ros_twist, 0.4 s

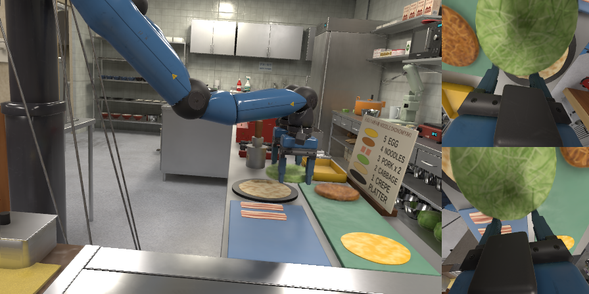R 605 5 93, 0 0 -100, 100 0 0, 66. L 605 147 93, 1 -1 -100, -100 -1 -1, 66. Base. Camera 380 -949 373, 1 98 -21, 100 0 7

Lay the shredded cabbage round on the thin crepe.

right_twist: {linear: {x: 0.001, y: 0.001, z: -0.001}, angular: {x: 0.00, y: 0.00, z: 0.00}}
right_gripper: {position: 0.064}
left_twist: {linear: {x: -0.001, y: 0.000, z: 0.001}, angular: {x: 0.00, y: 0.00, z: 0.00}}
left_gripper: {position: 0.063}
cmd_vel: {linear: {x: -0.086, y: -0.001}, angular: {z: 0.113}}
